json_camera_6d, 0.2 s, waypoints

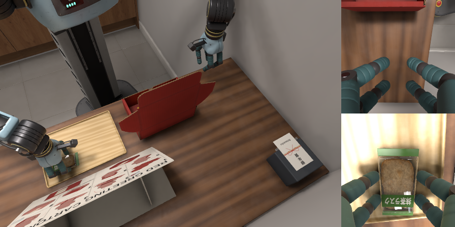R -376 169 761, -3 50 87, 34 82 -46, 46, tips 18 -31 131, 19 31 131, -19 31 130, -19 -32 131. L 135 -189 825, -3 50 87, -46 -78 43, 22, tips 19 19 131, 19 -19 131, -19 -19 131, -19 19 131. Base. Camera 774, 3 -50 -87
{"right": {"position": [-0.376, 0.169, 0.761], "rotation": [0.941, -0.277, 0.194, 0.337, 0.820, -0.463], "gripper": 0.046, "thumb": [0.018, -0.031, 0.131], "index": [0.019, 0.031, 0.131], "middle": [-0.019, 0.031, 0.130], "ring": [-0.019, -0.032, 0.131]}, "left": {"position": [0.135, -0.189, 0.825], "rotation": [-0.889, 0.384, -0.249, -0.456, -0.778, 0.432], "gripper": 0.022, "thumb": [0.019, 0.019, 0.131], "index": [0.019, -0.019, 0.131], "middle": [-0.019, -0.019, 0.131], "ring": [-0.019, 0.019, 0.131]}, "base": [0.000, 0.000, 0.000]}

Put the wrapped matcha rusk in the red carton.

{"right": {"position": [-0.375, 0.153, 0.733], "rotation": [0.941, -0.277, 0.193, 0.337, 0.820, -0.463], "gripper": 0.031, "thumb": [0.018, -0.027, 0.130], "index": [0.019, 0.024, 0.129], "middle": [-0.019, 0.024, 0.129], "ring": [-0.019, -0.025, 0.130]}, "left": {"position": [0.135, -0.189, 0.825], "rotation": [-0.887, 0.386, -0.253, -0.461, -0.778, 0.427], "gripper": 0.022, "thumb": [0.019, 0.020, 0.131], "index": [0.019, -0.019, 0.131], "middle": [-0.019, -0.020, 0.132], "ring": [-0.019, 0.020, 0.131]}, "base": [0.000, 0.000, 0.000]}
